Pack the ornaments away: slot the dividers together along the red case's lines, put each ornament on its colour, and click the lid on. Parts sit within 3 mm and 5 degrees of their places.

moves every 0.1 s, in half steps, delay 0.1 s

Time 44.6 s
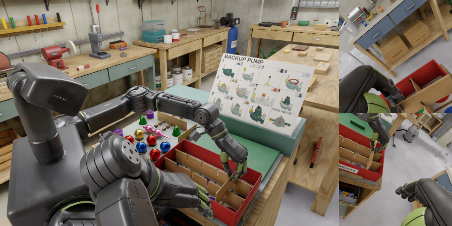C529 R499600328501600500587500549096t515488623i521606624m504606625r487607622l472604602e502587254 L549637393505600492421509561000t514460624i524448625m507447625r490457556l478458551e466594457

L498524502
L498524502
L496526502e502508500
L496524500e500504500
L498518500
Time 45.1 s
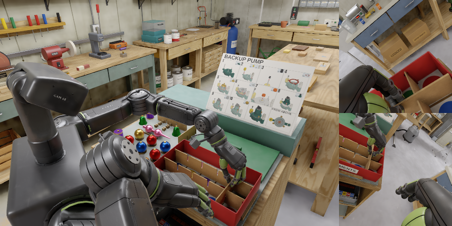C529 R499600328501600500587500549096t515488623i521606624m504606625r487607622l472604602e502587254 L548645394505600492421509561000t514460624i524448625m507447625r490457556l478458551e466598457

L498510500
hold
hold
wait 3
L496496502
Lt503484494
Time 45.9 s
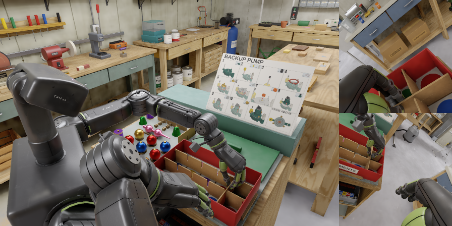C529 R499600328501600500587500549096t515488623i521606624m504606625r487607622l472604602e503588254 L549647393505600492421509561000t515460624i524448625m507447625r490457556l478458551e466599457

hold
L498498502
hold
Lt501488496i498507497m499506497
Lt500496499i499502499m500502499
Lt500501500i500499500m500499500
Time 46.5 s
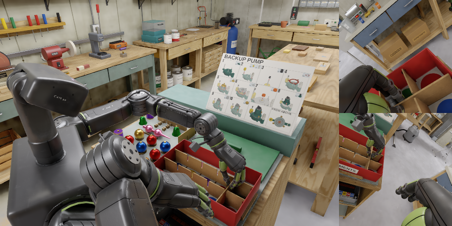C529 R499600328501600500587500549096t515488623i521606624m504606625r487607622l472604602e503588254 L548647394505600492421509561000t515460624i524447625m507447625r490457556l478458551e466599457

Lt500503500i500497500m500497500
Lt500505500i500495500m500495500
Lt500506500i500493500m500494500r500500503l500502504
Lt500503500i500495500r500501504l500501503
Lm499498500r500502507l501502506
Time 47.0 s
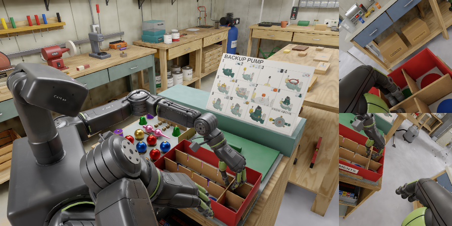C529 R499600328501600500587500549096t515488623i521606624m504606625r487607622l472604602e503588254 L548647394505600492421509561011t515466624i524441625m507441625r490458558l478459552e466599457

L498492500r500501504l500500503
L496468502r500499503l500500503
L494442506500498500500r500500502l500500502
L483434534500488500500r500500502
L471440563500476500500
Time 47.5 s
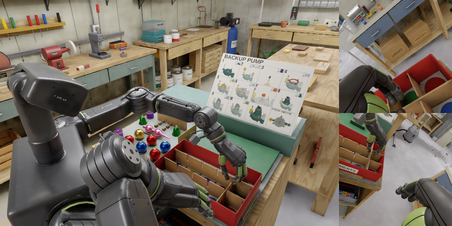C529 R499600328501600500587500549096t515488623i521606624m504606625r487607622l472604602e503588254 L548639395505599492420509560012t515467624i524440625m506440625r490459564l478460558e466596457

L460460587500468500500r500501501l501500501e439458557
L454478597500464500500r500501501
L454492599500464500500
L456498599502464500500r500500501l500501501
L456498599502464500500e431486543
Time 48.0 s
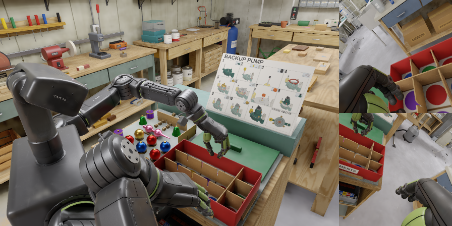C529 R499600328501600500587500549096t515488623i521606624m504606625r487607622l472604602e502588254 L538632419508599494406510533012t515467624i524439625m506440625r490460565l479460559e450587472

L456496599502464500500e431488539
L456498599502462500500e433494535
L456498599500462500500e433498531
L456500599500464500500e435502527
L456498597502464500500e442502521
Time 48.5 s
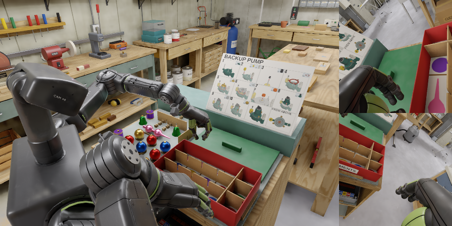C529 R499600328501600500587500549096t515488623i521606624m504606625r487607622l472604602e502588254 L526632446510599497400510499012t515467624i524439625m506440625r490460566l478461560e431586482

L456498599502464500500e442504519
L456498597502464500500e446506515
L456498599502462500500e448506513
L458498597500462500500e450508511
L458498599500464500500e458506507
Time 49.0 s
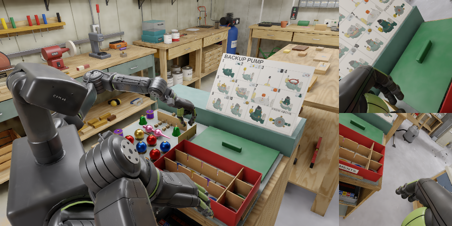C529 R499600328501600500587500549096t515488623i521606624m504606625r487607622l472604602e502588254 L515632473510599502407510465012t515467624i524439625m506440625r490460566l478461560e415587487

L458500597502464500500
L458498597502464500500
L458500597502464500500
L460504597502464500500
L460512593502464500500
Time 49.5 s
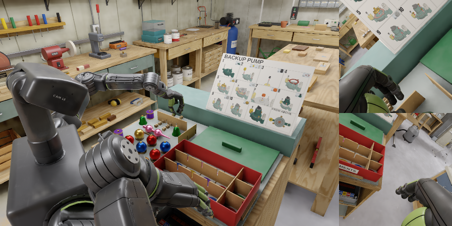C529 R499600328501600500587500549096t515488623i521606624m504606625r487607622l472604602e502588254 L503632500509599506424510436012t515467624i524439625m506440625r490460566l478461560e404590489

L468526575502470500500e486508502
L477536556500480500500
L487524528500490500500
hold
hold
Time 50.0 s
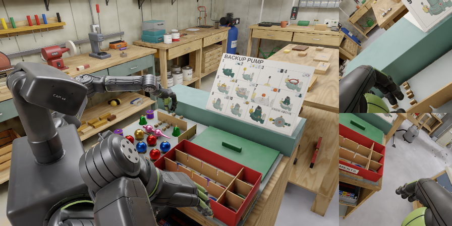C529 R499600329501600500587500549096t515488623i521606624m504606625r487607622l472604602e502588254 L497639515507599507438510422012t515467624i524439625m506440625r490460566l478461560e401593489

hold
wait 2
L502498498
hold
hold
L500498498
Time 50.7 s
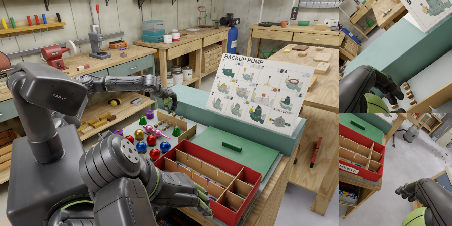C529 R499600328501600500587500549096t515488623i521606624m504606625r487607622l472604602e502588254 L497639515507599508438511423012t515467624i524439625m506440625r490460566l478461560e401593489

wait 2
L500522498
L500542498
L500546500
L500534500
L498520500
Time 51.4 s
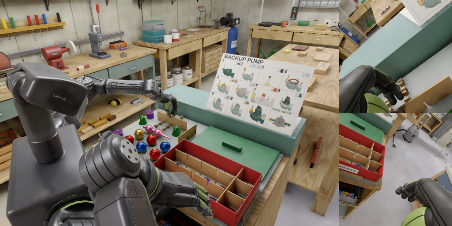C529 R499600328501600500587500549096t515488623i521606624m504606625r487607622l472604602e502588254 L497646515507599508438510423012t515467624i524439625m506440625r490460566l478461560e402595490

hold
hold
hold
Lt500495500i500505500m500505500
hold
Lt500495500i500505500m500505500
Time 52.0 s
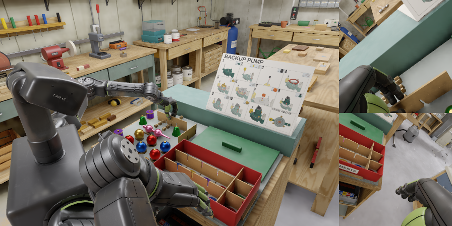C529 R499600328501600500587500549096t515488623i521606624m504606625r487607622l472604602e502588254 L497648515507599508438511423011t515466624i524440625m506441625r490460566l478461560e402596490

Lt500495500i500505500m500505500
Lt500495500i500505500m500505500
Lt500497499i500501499m500501499
Lt501491496i499503498m500503497r500500498l501500499
Lt502484493i498506497m499506496r500500497l501500497
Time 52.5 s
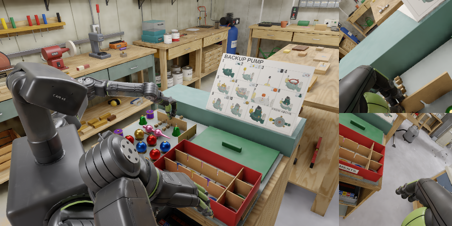C529 R499600328501600500587500549096t515488623i521606624m504606625r487607622l472604602e502588254 L497648515507599508438511423000t515461625i524446626m506446626r490460566l478461560e402596490

L500484498t502483493i498508497m499508496
L500456498r500500497l501500497
L500426498t502485494r500500497l501500497e498474496
L500406496500502500500e500466494
L506410478502510500500r500500497l500500498
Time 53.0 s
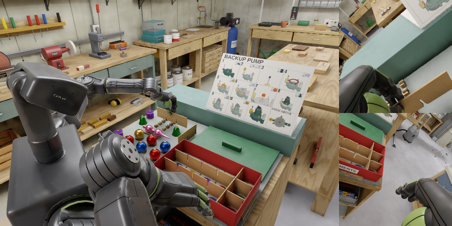C529 R499600329501600499587500549096t515488623i521606624m504606625r487607622l472604602e502588254 L498640515508599508438511423000t515459624i524446625m506446625r490460562l479461556e401593490

L517432446502522502500l500500498
L526460423502530502500
L528478415502534500500r500499498l500499498
L528490413500536500500e514486496
L528496413500536502500
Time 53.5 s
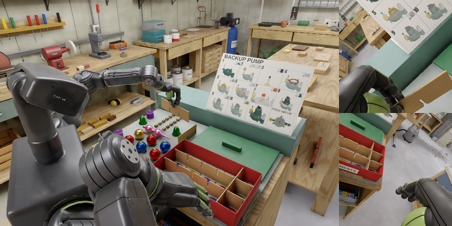C529 R499600328501600500587500549096t515488623i521606624m504606625r487607622l472604602e502588254 L503625500509599508423512437000t515459624i524446625m506446625r490460559l479461553e403588489

L528498413502536502500r500499498l500499499
L528500413502536500500
L528498413500536500500
L528498415500536500500r499498499l500499500
L528498415500536500500e536490493
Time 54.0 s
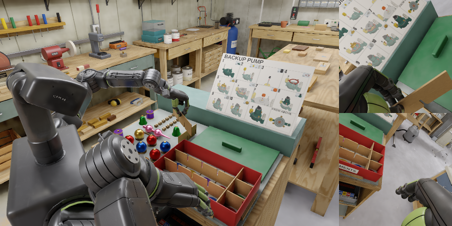C529 R499600328501600500587500549096t515488623i521606624m504606625r487607622l472604602e502588254 L511624476510599506407511466000t515459624i524446625m506446625r490458556l478459551e410586488

L528498415500536500500e536486491
L528498413502536500500
L528498415502536500500
L528498413500536500500
L528500415500536500500
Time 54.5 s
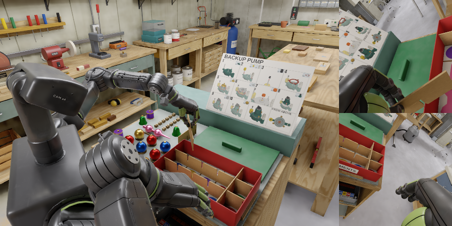C529 R499600328501600500587500549096t515488623i521606624m504606625r487607622l472604602e502588254 L519624453511599504401511500000t515459624i524446625m506446625r490457556l478458551e421583485

L528500415502536500500e554494479
L530498415502536500500e557492475
L528498415500534500500e559494471
L528498415500534500500e559502471
L528498415502536500500e561504467
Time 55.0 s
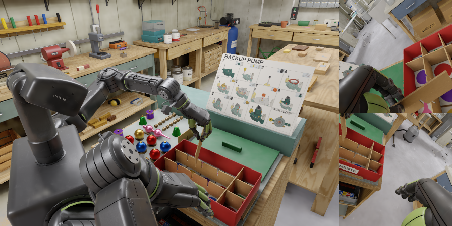C529 R499600328501600500587500549096t515488623i521606624m504606625r487607622l472604602e502588254 L527624429511599502406510532000t515459624i524446625m506446625r490457556l478458551e436582479

L528500415502536500500e563508463
L524504420500534500500e557510463
L519508432500528500500
L513506454500520500500
L504502482
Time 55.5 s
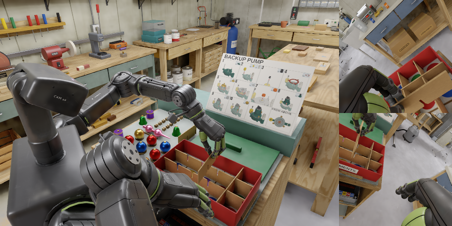C529 R499600328501600500587500549096t515488623i521606624m504606625r487607622l472604602e502588254 L534626407511599500420509560000t515459624i524446625m506446625r490457556l478458551e451584469

hold
hold
hold
hold
hold
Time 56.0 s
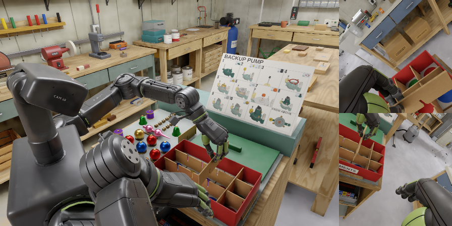C529 R499600328501600500587500549096t515488623i521606624m504606625r487607622l472604602e503588254 L535626405511599499423509563000t515459624i524446625m506446625r490457556l478458551e453585468

L496498502
hold
hold
hold
L498502498498502498500
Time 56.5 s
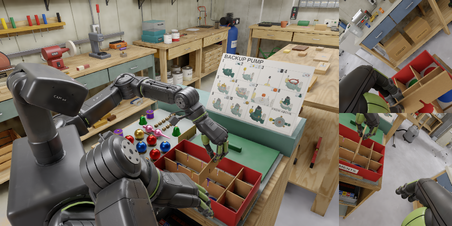C529 R499600328501600500587500549096t515488623i521606624m504606625r487607622l472604602e502588254 L535626405511599499423509563000t515459624i524446625m506446625r490457556l478458551e453585468

L498510498496502498500
L496516500
L496518500t501486495i498508497
L494514496
L492508494
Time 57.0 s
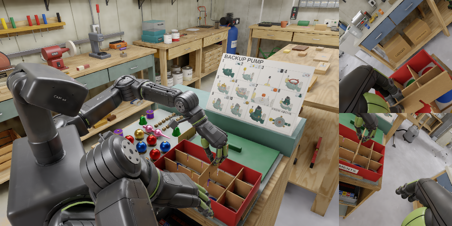C529 R499600328501600500587500549096t515488623i521606624m504606625r487607622l472604602e502588254 L535630404512599497423511563000t515459624i524446625m506446625r490457556l478458551e453588469

L494502498498502502500
L498502502496502504500
L500508504492500504500
L502514506492500506500
L500522506494500504500
